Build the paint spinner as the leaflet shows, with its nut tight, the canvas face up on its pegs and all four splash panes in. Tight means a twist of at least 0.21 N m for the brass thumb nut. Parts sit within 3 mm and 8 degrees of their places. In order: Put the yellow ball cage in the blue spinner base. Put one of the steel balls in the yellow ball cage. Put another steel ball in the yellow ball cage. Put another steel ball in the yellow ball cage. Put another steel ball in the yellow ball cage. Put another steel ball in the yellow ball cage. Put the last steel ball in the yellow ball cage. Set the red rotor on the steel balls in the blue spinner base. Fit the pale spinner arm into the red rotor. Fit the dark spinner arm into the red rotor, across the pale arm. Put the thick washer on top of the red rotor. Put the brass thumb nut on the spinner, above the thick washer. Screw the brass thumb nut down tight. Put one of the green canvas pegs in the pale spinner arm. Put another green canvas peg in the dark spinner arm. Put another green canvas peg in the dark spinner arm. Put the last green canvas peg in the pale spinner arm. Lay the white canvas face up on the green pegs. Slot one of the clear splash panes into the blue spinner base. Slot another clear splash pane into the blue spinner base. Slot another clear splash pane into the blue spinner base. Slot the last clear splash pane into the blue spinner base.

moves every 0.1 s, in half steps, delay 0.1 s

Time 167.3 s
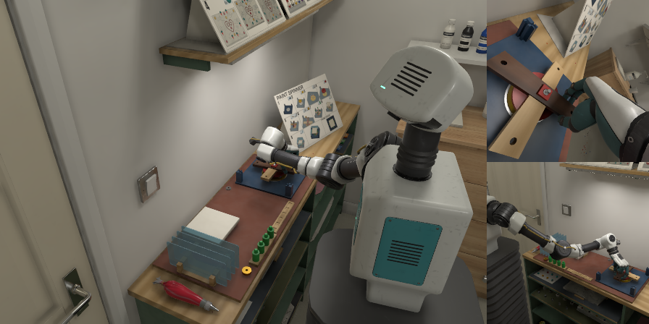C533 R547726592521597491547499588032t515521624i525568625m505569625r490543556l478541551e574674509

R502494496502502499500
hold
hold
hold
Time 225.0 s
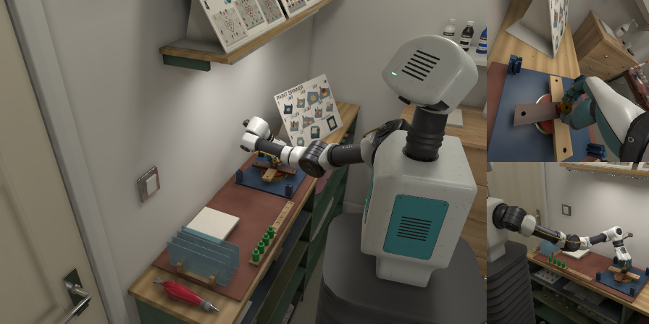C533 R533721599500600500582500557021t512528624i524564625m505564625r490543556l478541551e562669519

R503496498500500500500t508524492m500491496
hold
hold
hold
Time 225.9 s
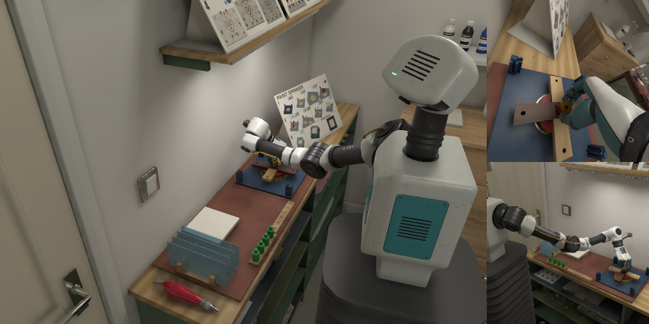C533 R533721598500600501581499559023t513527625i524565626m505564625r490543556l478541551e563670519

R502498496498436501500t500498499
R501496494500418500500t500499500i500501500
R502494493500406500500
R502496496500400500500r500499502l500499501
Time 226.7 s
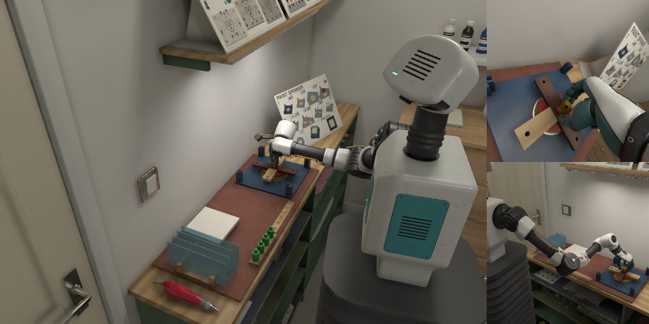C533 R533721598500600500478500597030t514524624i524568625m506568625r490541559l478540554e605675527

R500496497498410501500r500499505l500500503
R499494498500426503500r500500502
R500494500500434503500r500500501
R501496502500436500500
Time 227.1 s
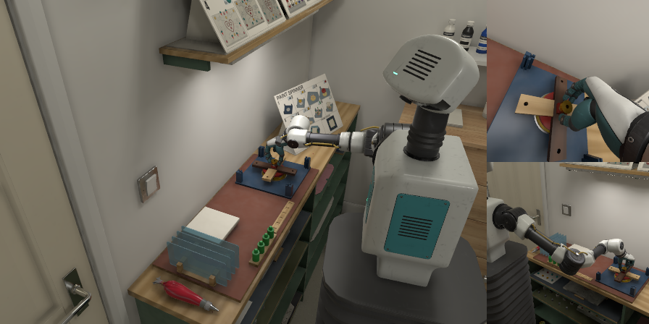C533 R533721598500600500423500564030t515524624i524569625m506569625r490540565l478539559e616662534

R501496502500438500500r500500501
R500496497500438500500
R500494497500442500500
R500494497500444500500
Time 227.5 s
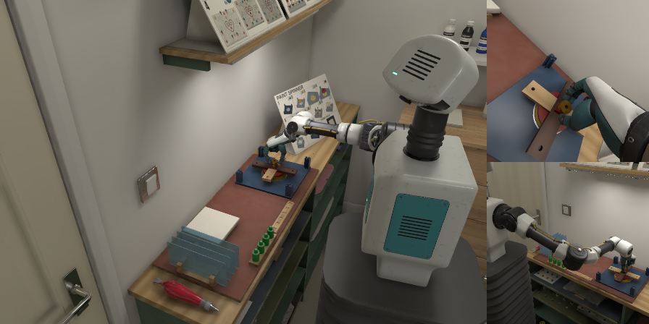C533 R533721599501600500403500524030t515524624i524569625m506569625r490540566l478539559e611659537

R500496497500448500500
R500496497500450500500l500500501
R501496494500460500500t500505500i500496500m500496500
R498496491i500501500
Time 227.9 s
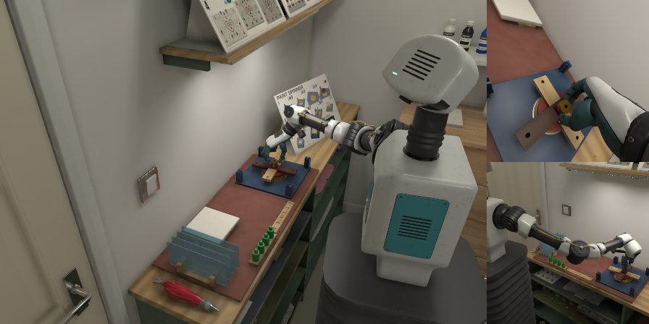C533 R533721599500600500401500486030t515524624i524569625m506569625r490540566l478539559e596660537

R502496493502506499500t501500500m500496500
R503496495502530499500i500502500m500496500
R505496496500546500500t501511497i500495499m500497499r500500499l501500499
R503496498500556500500t502523493i499488497m500492496r500500497l501500497
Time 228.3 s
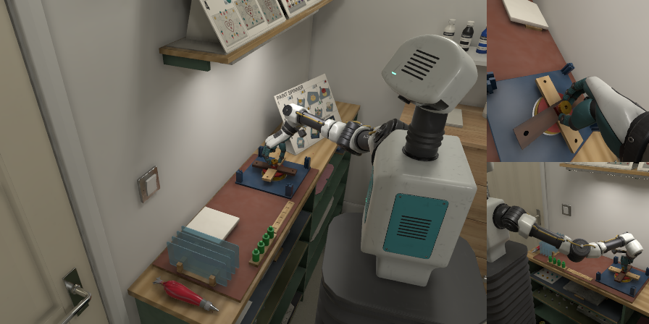C533 R533721599500600500401501486027t515525625i524569625m506565625r490541566l478539560e597660537

R502496496500560500500t503532489i498484496m499487494
R499494496500564500500t503526491i498488497m499488495r500500497l501500497
R499494496501564502500t503520494i498491498m500490496r500500497
R499494496501562502500r500500497l501500498
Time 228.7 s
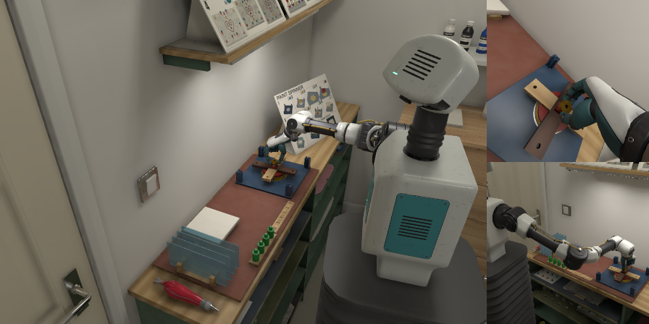C533 R533721599501600500404501529021t515529624i524566625m505565625r490540563l479539557e612659537

R499494496501564502500r500500497l500500498
R498496497500570500500t503522492i499489496m500489495l500500498
R499496496500576500500t503525491i499488496m499488495r500501497l500500498
R498496497500586500500t503528489i498487496m499486494l500501498
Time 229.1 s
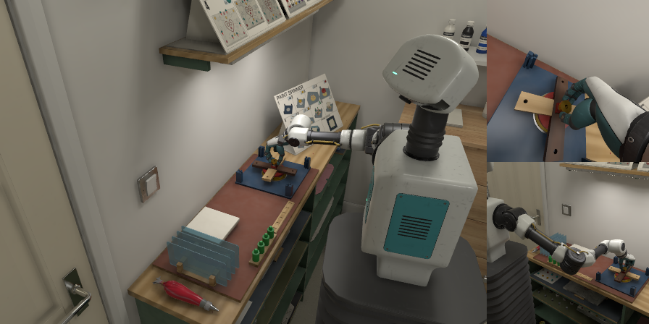C533 R533721598500600500427500569022t515529624i524566625m506565625r491540559l479539554e616663534

R498496497500596500500
R499494498500602500500r499501499l500501499
R499496498499602498500r499501499l500501499
R499496498499604498500
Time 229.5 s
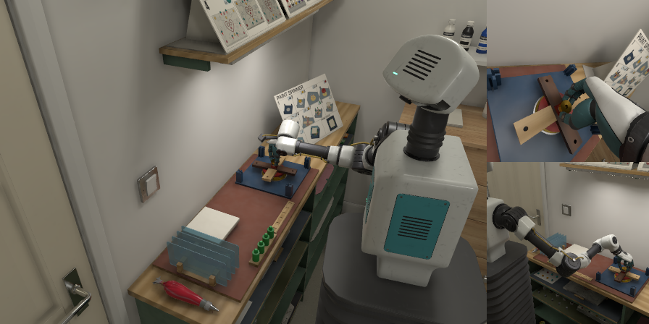C533 R533721598499600500485500599021t515529624i524566625m506565625r490541557l479540552e604676526

R499496498500602497500
R500494497500596497500t504527490m500488495r500501499l500501499
R500494497499584498500
R500494497499574498500
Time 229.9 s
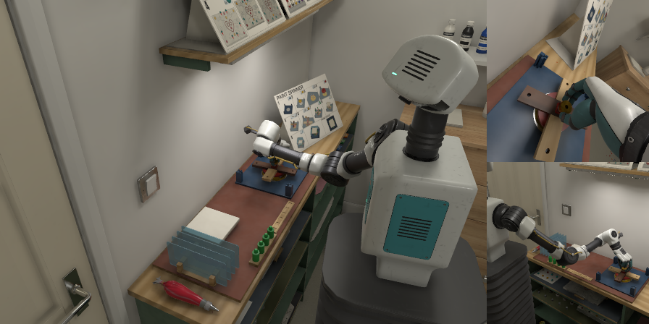C533 R533721598499600500554500584021t514528624i523565625m506564625r490542556l478541551e578678519

R500494497499556498500t504526491i499489497m500489496
R500494497499528498500
R502494496t505525491i498490497m500489495
R502494496500502500500
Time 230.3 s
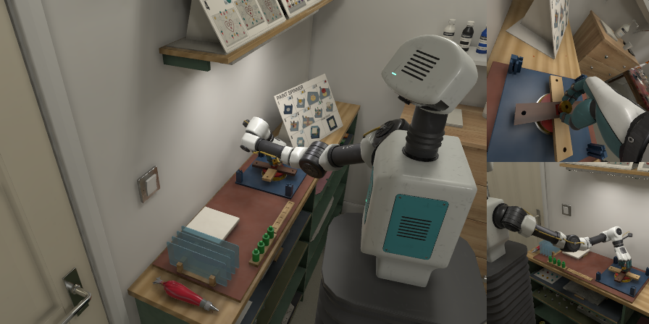C533 R533721598500600500582500557021t513529624i524565625m506565625r490543556l478542550e562669519

Rt505524492
Ri499490497
R502496496500500500500
hold
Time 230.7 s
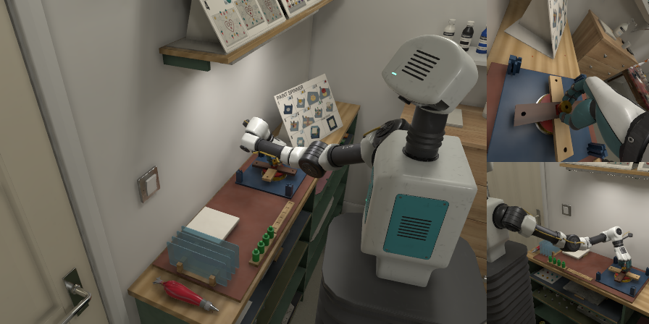C533 R533721598500600501583500556022t514528624i523565625m506564625r490543556l478542550e562669519

hold
hold
R500496497497496500500t503516495i499494498m500493497
R502496496497490500500t501504499i500499499m500498499
R502494496497474500500t500498500i500501500m500501500
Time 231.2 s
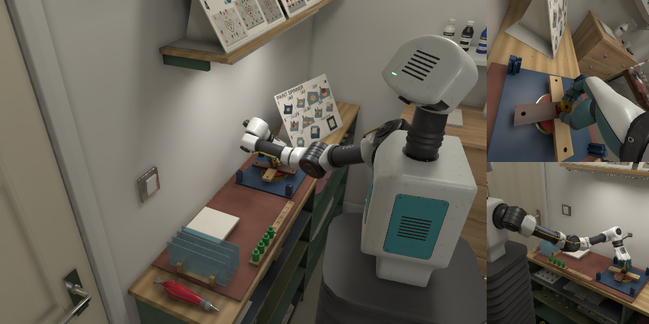C533 R533721598500600501582499557022t514528624i524565625m506565625r490543556l478542550e562670519

R502496496497458500500t500497500i500503500m500503500
R502496496498436501500
R502496496498418501500i500501500
R502496496500406500500
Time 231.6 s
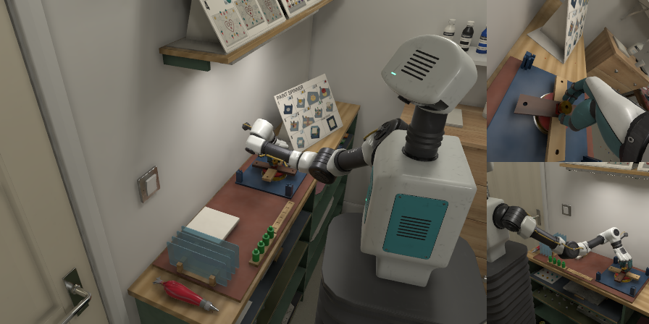C533 R533721599500600500562500579028t515525624i524568625m506568625r490543556l478542550e574677519

R502496496500402500500
R501496494498400501500
R499496496498398501500
R499498496498398501500t500499500r500499502l500499501
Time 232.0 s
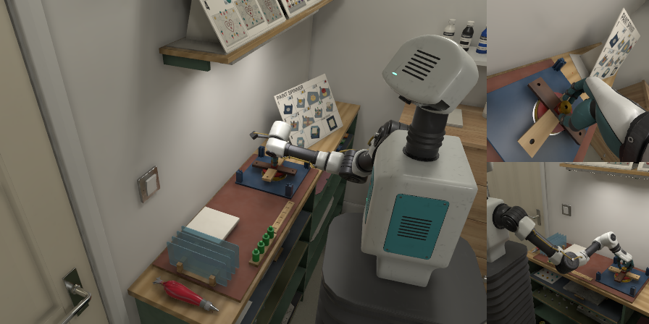C533 R533721598500600500496500600029t515525624i524568625m506568625r490543556l478542550e599678524

R500496497498400501500r500498503
R500494497498410501500l500499501
R500494497500426503500r500500502l501500501
R500496500500434503500l501500501
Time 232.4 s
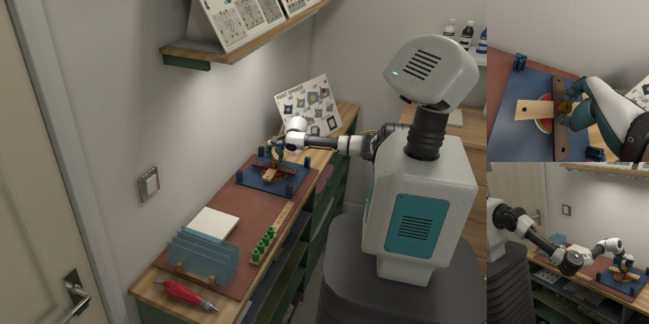C533 R533721598501600500432501573030t515524624i524568625m506568625r490541558l478541552e615664533

R500496500498436501500l501500502
R500496500500438500500
R502496499500438500500t500501500r500500502l500499504
R500496497500440500500i500501500m500501500l500499504
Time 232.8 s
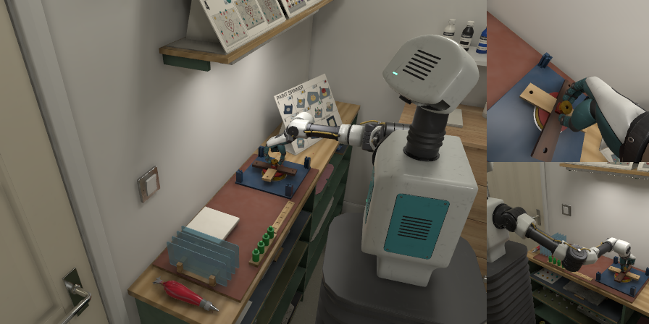C533 R533721598500600500406500535029t515524624i524568625m506568625r490541559l479541553e613659536

R499494496500446500500r500500502l500499504
R499496496500448500500r500500502l500500502
R500496497500450500500r500500502
R501496494500458500500t500504500i500496500m500496500r500499504l501500502
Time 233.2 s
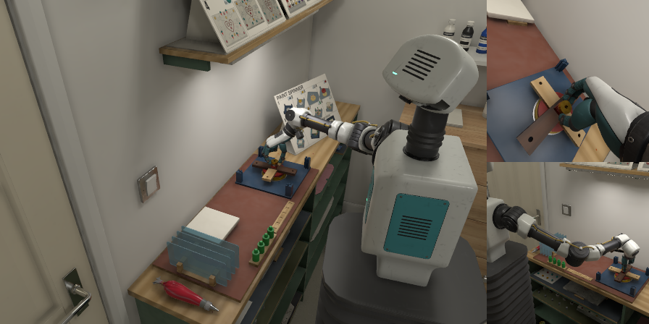C533 R533721599500600500400500495029t515525624i524569625m506569625r490541562l478539558e601660537

R501496492500482500500
R502496493502506499500t500499500m500496500
R505496496502530499500i500496500m500496500
R505494496500546500500t501505499i499500500m500499500
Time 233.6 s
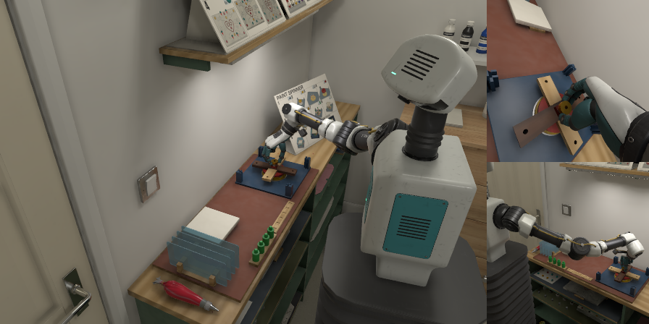C533 R533721599500600500402500480026t514525624i524565625m506565625r490540566l479539560e593659537

R505494496500556500500t502517496i499495499m500494498r500500498l500500498
R503496498500562500500t503527491i498489496m500488494r500500497
R500496497501564502500t503529489i498485495m499485493r500500497l501500497
R499496496501564502500i498484495m499484493r500500497
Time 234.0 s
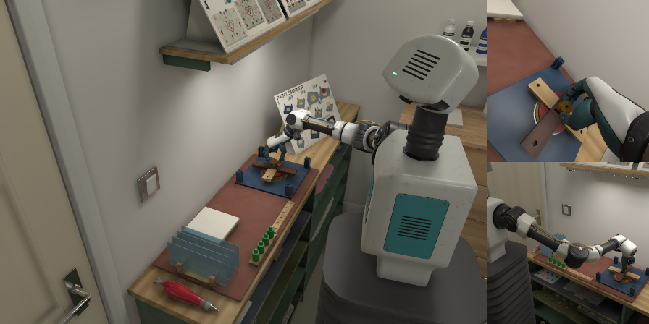C533 R533721598501600499401501517022t515529624i524565625m506565625r490540564l479539558e609659537

R499494496501562502500t503528490r500500497l501500497
R499494496500564500500i497485495r500500497
R499496496500570500500t503527490i497486495m500485494r500500497l500500498
R499496496500578500500t503525491i497487495m500486494r500501497l500500498
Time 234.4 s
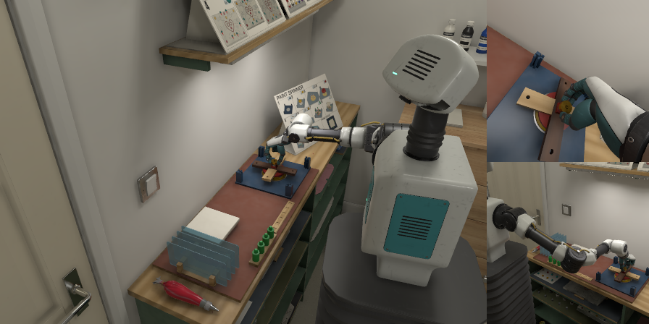C533 R533721598500600500419500559021t514529624i525564625m506565625r490540561l479540555e616660535

R500496497500584500500t503524492i498488496m500487495l500500498
R500496497500592500500t503523492r500501498l500501498
R500496497502600499500
R500496497500604497500t503522493r499501499l500501499
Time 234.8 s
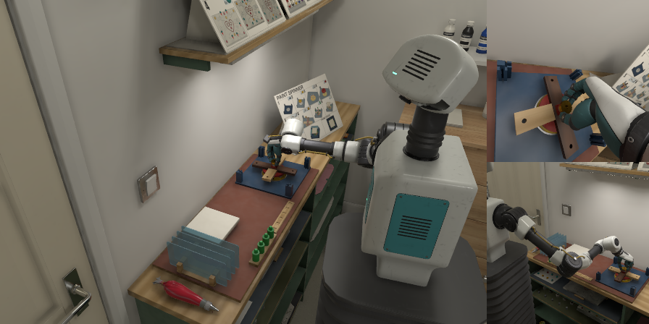C533 R533721598499600499467500594021t514529624i525564625m506565625r491541558l479540553e609673528

R500496497499602498500m500488495l500501499
R500496497499600498500i497489496r499501499
R502496496500594497500r500501499l500501499
R502496496500584497500
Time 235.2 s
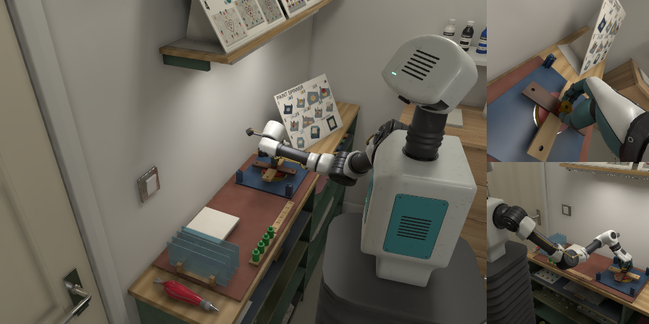C533 R533721598499600500539501592022t515528624i524564625m506565625r490542556l478541551e584680520

R502496496499572498500
R502494496499556498500
R502494496500528500500t503524492r500501500
R501494494500508500500
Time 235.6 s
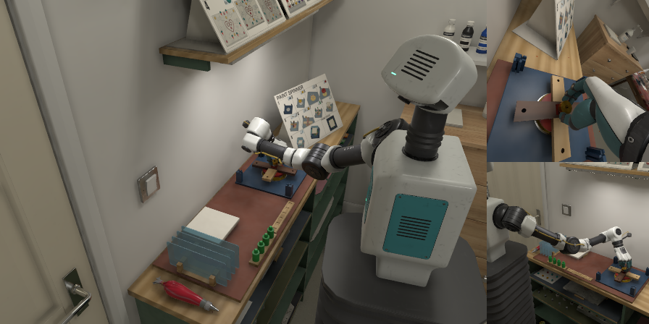C533 R533721599500600500581500559022t515528624i524564625m506565625r490542556l478542551e563670519

R503494495
hold
hold
R502496496500496500500t501514496i499493498m499493497
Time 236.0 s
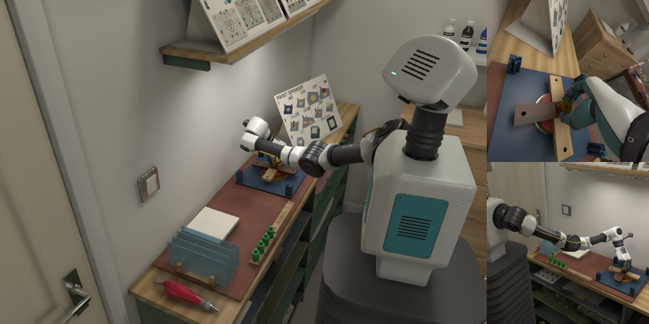C533 R533721598500600500583500556022t515528624i524565625m506565625r490543556l478542551e562669519

R502496496500490500500t500501500i500499500m500499500
R502496496500474500500t500498500i500502500m500502500
R502496496500458500500t500497500i500503500m501503500
R502496496501436502500
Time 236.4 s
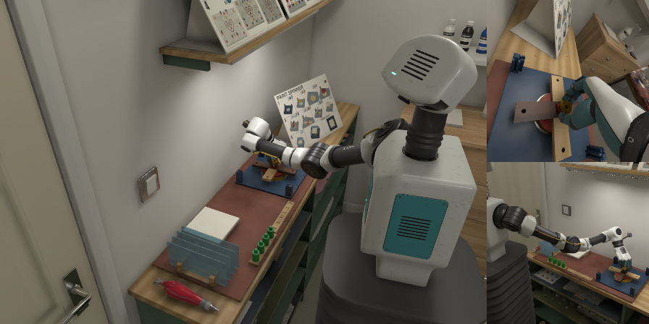C533 R533721598500600499577500563025t516527624i524567625m506566626r490543556l478542551e565672519

R502496499501418502500
R503496498500406500500i500499500
R503496498500400500500r500500503l500499501
R500496497501400502500i499500500r500497506l501498505
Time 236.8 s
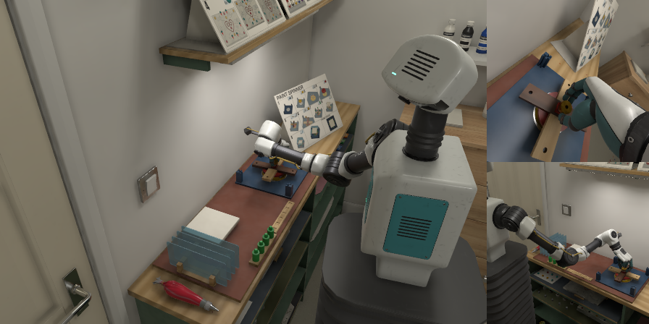C533 R533721598501600500532500595029t515525624i524568625m507568625r490543556l478542551e586680521

R500494497500400503500i500501500r500499504l500498504
R500494497498398501500
R500494497498400501500r500500502l500500502
R499496498500412503500m499500500
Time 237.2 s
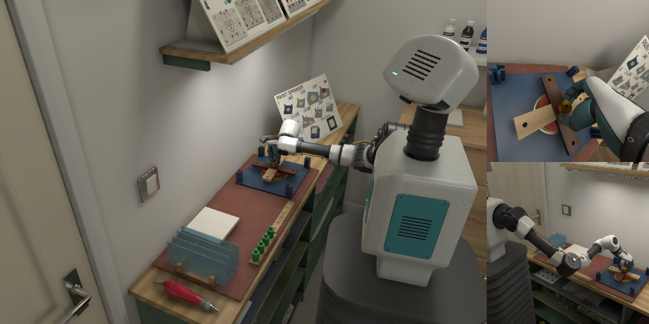C533 R533721598501600500460501591029t515525624i524569625m507569625r490542561l478540555e610672529

R500494500500424503500
R500494500500434503500r500499501l501500501
R500494500498438501500r500499501
R500496500500440500500l500500501
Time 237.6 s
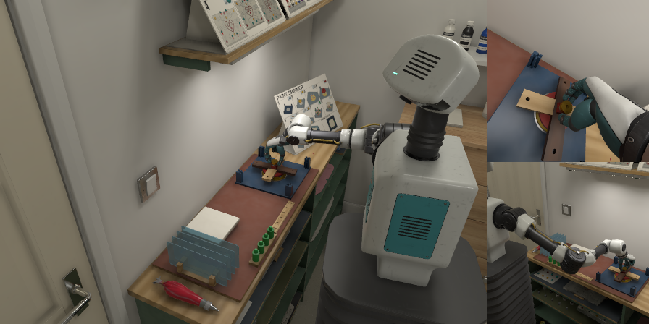C533 R533721598501600500416500554029t515525624i524569625m506569626r490541563l478540557e616660535

R500496500500438500500r500500502l500500501
R500496497500440500500l500500501
R499494496498444501500r500500502l500500501
R499496496500448500500
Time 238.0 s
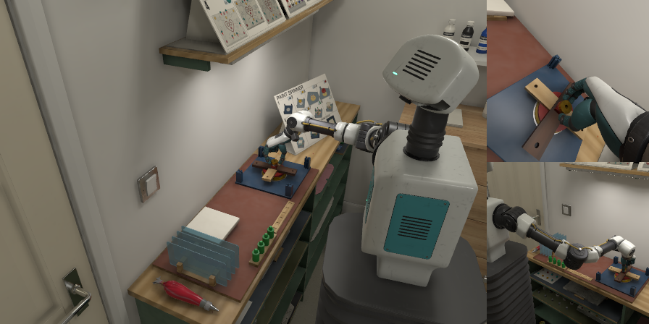C533 R533721599501600500401501514029t515525624i524569625m506569626r490540565l478540558e608659537

R500496497501452502500l500500501
R501496494500460500500t500504500i500496500m500495500l501499501
hold
R501496494502506499500t500499500i500496500m500495500
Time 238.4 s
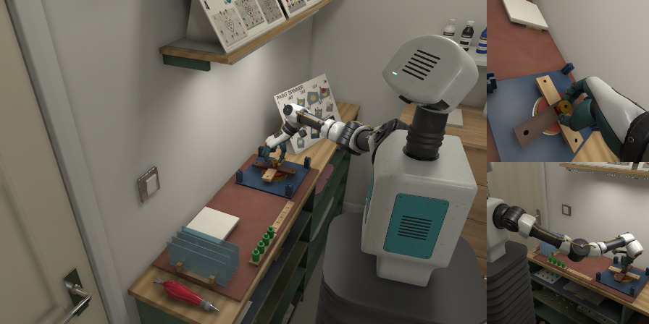C533 R533721599500600500402500479027t515526624i524568625m506568626r490540566l478539559e593659537

R505496496502530499500t500503499i500499500m500498499
R505494496500546500500t501516496i499495498m500494497r500500498l500500499
R505494496500556500500t503527492i498489497m500489495r500500497l500500497
R502496496500562500500t504530489i498486495m500485493r500500497l501500497
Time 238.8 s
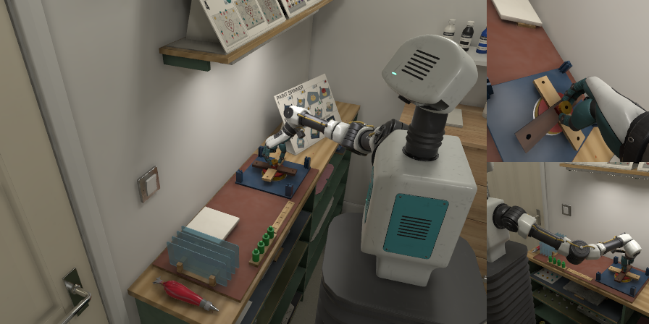C533 R533721599501600500400501495023t515527624i524565625m506565625r490540566l479539559e601660537

R501496494501562502500r500500497
R499494496501562502500i497485495m499484493r500500497l501501497
R499494496500564500500r500500497
R499494496500566500500t504526491i498486496r500500497l500500498
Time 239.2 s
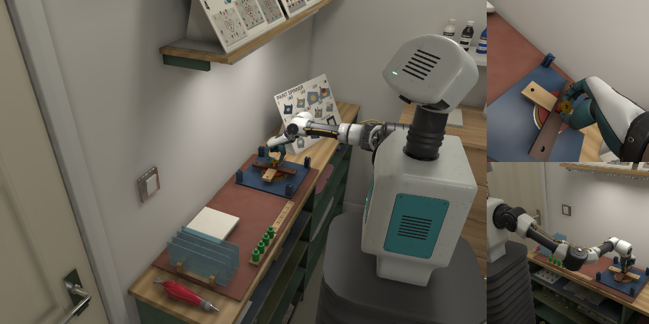C533 R533721598500600499408500539021t514529624i524565625m506565625r490540562l480539556e614659536

R499496496502570499500t504525491i498487496m500485494r500500497l500500498
R499496496502576499500t504524491m500486494
R499496496502586499500t504523492i498488496r499501498l500501498
R500496497502594499500t503522493m499487495
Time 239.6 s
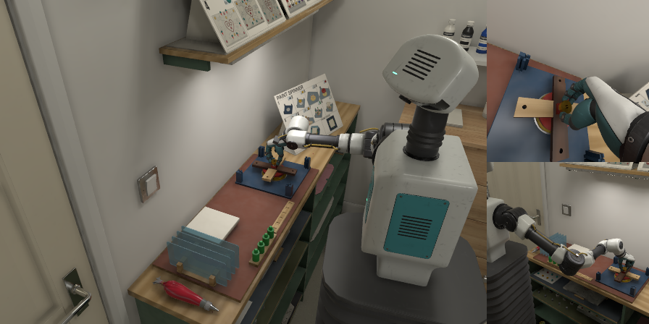C533 R533721598500600499438501579021t515529624i524565625m506565625r491540558l479540553e615666532

R500496497502598499500t503521493r500501499l500501499
R500496497502602499500i498489496r500502499l500501499
R500496497500604500500
R500496497499602498500t502521493i498489497m500489495
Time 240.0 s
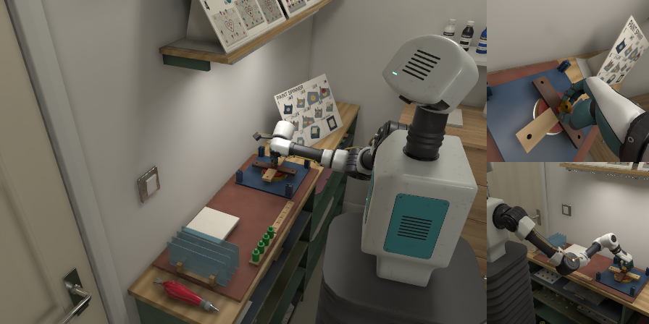C533 R533721598499600500503500600021t516528624i524565625m505564625r490541557l479541551e597679524

R499494496500596497500r500501499
R499494496500584497500t502522493
R500494497500574497500
R502494496500556497500
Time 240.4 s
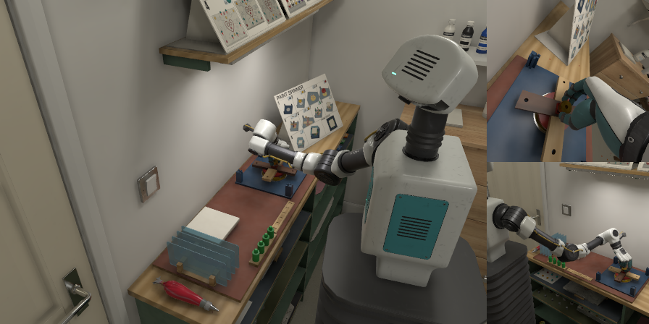C533 R533721598499600500566501575021t515528624i524564625m505564625r490543556l478541551e572676519

R501494494499530498500
hold
R502494496t503521494i498490497m500489496
hold
